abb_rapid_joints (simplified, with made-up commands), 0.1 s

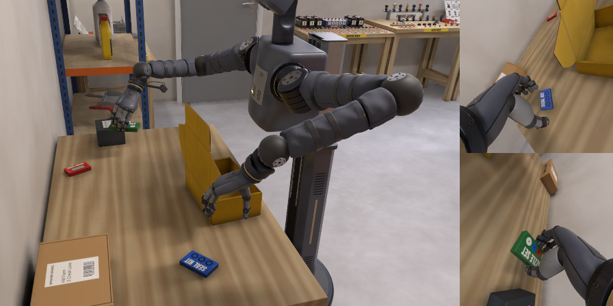R joints 49 58 -50 101 83 -56 -53, 570 -253 131, 37 -9 -93, 24 97 0, 51, tips 16 15 124, 21 81 126, 4 81 125, -12 76 122, -28 76 109. L joints 54 118 -75 123 120 -34 -40, 330 447 167, 0 0 -100, -86 50 0, 70, tips 15 -4 124, 21 -89 125, 4 -89 125, -13 -90 122, -28 -91 108. Torso joints 680. Base. Camera 566 1313 778, -23 -86 -45, -97 24 4
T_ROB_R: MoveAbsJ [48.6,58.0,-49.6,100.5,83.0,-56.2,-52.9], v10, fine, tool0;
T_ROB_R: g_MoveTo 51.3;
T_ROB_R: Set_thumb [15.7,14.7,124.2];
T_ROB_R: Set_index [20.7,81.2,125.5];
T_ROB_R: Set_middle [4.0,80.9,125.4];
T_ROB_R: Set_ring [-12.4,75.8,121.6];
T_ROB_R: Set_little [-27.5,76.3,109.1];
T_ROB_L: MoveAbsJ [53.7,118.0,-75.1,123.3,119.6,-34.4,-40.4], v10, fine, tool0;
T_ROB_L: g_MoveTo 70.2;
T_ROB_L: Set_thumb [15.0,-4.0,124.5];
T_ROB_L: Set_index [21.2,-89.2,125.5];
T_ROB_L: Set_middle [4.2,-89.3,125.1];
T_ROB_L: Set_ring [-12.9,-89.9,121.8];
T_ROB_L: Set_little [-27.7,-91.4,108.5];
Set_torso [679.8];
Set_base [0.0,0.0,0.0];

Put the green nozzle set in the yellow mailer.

T_ROB_R: MoveAbsJ [45.7,62.7,-49.2,112.2,80.8,-55.3,-46.1], v500, fine, tool0;
T_ROB_R: g_MoveTo 36.9;
T_ROB_R: Set_thumb [15.8,28.4,122.3];
T_ROB_R: Set_index [20.7,74.2,125.2];
T_ROB_R: Set_middle [3.7,74.1,124.3];
T_ROB_R: Set_ring [-12.4,74.2,121.4];
T_ROB_R: Set_little [-27.6,76.3,109.1];
T_ROB_L: MoveAbsJ [53.8,118.0,-75.1,123.3,119.6,-34.4,-40.5], v10, fine, tool0;
T_ROB_L: g_MoveTo 69.9;
T_ROB_L: Set_thumb [15.3,-3.7,124.3];
T_ROB_L: Set_ring [-12.8,-89.5,121.8];
T_ROB_L: Set_little [-27.5,-91.2,108.5];
